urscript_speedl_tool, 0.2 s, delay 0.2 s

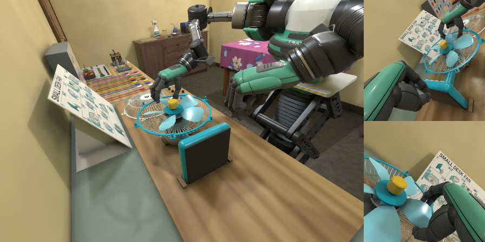R -88 281 556, -34 92 -20, -79 -39 -47, 52, tips 15 12 124, 24 79 125, 6 80 125, -10 43 56, -22 42 50. L 106 210 315, -23 97 10, 91 24 -33, 0, tips 15 -40 124, 17 -52 125, 6 -44 68, -10 -41 60, -21 -40 55. Base. Camera 1246, -5 57 82, 100 9 0

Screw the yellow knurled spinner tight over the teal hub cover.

speedl(in_tool([0.003, 0.003, -0.002, 0.00, 0.00, 0.00]), a=5) # right
rq_move(95) # right
set_thumb([0.000, -0.019, 0.000]) # right
set_index([0.000, 0.019, 0.000]) # right
set_middle([0.000, 0.017, 0.001]) # right
set_ring([0.000, 0.000, 0.000]) # right
set_little([0.000, 0.000, 0.000]) # right
speedl(in_tool([0.000, 0.000, 0.000, 0.00, 0.00, 0.00]), a=5) # left
rq_move(255) # left
set_thumb([0.000, 0.000, 0.000]) # left
set_index([0.000, 0.000, 0.000]) # left
set_middle([0.000, 0.000, 0.000]) # left
set_ring([0.000, 0.000, 0.000]) # left
set_little([0.000, 0.000, 0.000]) # left
set_base([0.000, 0.000, 0.00])
